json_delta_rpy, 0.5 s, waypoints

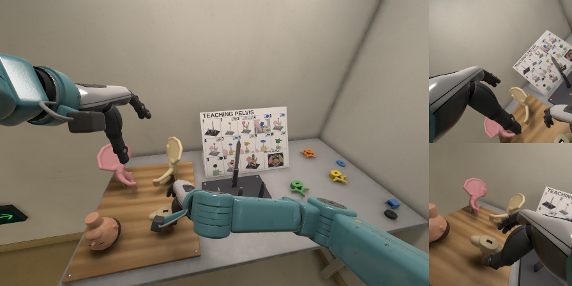R 467 63 124, 11 46 -88, 99 0 13, 70, tips 15 4 124, 24 89 126, 6 90 125. L 490 100 366, 30 -11 -95, -92 24 -32, 96, tips 15 12 123, 21 -106 124, 4 -106 125. Base. Head -10 35. Camera 190 -15 534, 81 -14 -57, -17 -98 0

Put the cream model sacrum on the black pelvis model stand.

{"right": {"position": {"x": 0.0, "y": 4.8, "z": -10.6}, "rotation": {"roll": 0.0, "pitch": 0.0, "yaw": -0.5}, "grip": 0.51, "thumb": {"thumb_x": 0.0, "thumb_y": 12.3, "thumb_z": 0.0}, "index": {"index_x": 0.0, "index_y": -11.3, "index_z": 0.0}, "middle": {"middle_x": 0.0, "middle_y": -12.6, "middle_z": 0.0}}}
